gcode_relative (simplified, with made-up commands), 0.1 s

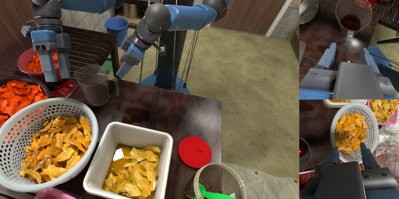R 609 -255 983, 55 23 -80, 82 2 57, 56. L 449 -119 919, 9 -50 -86, -98 -18 0, 65. Camera 915 84 1362, -61 -12 -78, -25 97 4

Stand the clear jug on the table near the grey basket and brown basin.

T2 G91 G1 X-0.3 Y1.4 Z2.9
